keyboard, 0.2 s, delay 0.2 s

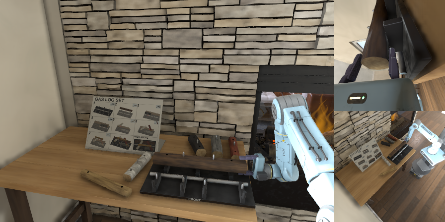R 306 569 819, -100 -1 0, -1 100 1, 62. Base. Camera 615, -1 33 94, 100 2 0

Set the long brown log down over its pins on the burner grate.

> d8 f4 s2
